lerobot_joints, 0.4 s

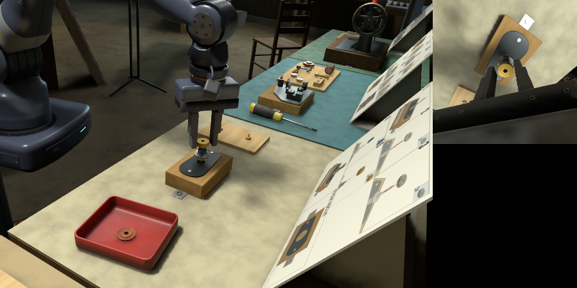R joints 11 39 71 0 70 -136, 565 -100 88, 1 0 -100, -82 -57 -1, 32. Torso joints 437. Camera 702 -700 424, -16 86 -49, 97 23 9
{"j1.pos": 11.3, "j2.pos": 39.1, "j3.pos": 70.8, "j4.pos": 0.2, "j5.pos": 69.6, "j6.pos": -136.3, "grip.pos": 29, "t1.pos": 437.5}

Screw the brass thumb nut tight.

{"j1.pos": 11.2, "j2.pos": 38.9, "j3.pos": 71.0, "j4.pos": -0.1, "j5.pos": 69.5, "j6.pos": -159.4, "grip.pos": 0, "t1.pos": 437.5}
